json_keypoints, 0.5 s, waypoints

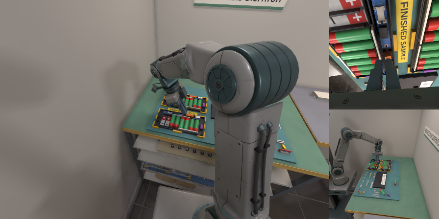R 450 156 59, -7 -48 -88, 99 -14 -1, 5. Base. Camera 2 165 515, 69 13 -72, 18 -98 0
{"arm": {"points": [458.9, 212.9, 163.8, 437.5, 157.6, 58.6, 462.7, 154.0, 58.5]}, "base": [0.0, 0.0, 0.000]}

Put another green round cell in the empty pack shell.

{"arm": {"points": [547.6, 83.9, 183.2, 486.2, 84.9, 69.5, 560.5, 24.0, 69.4]}}
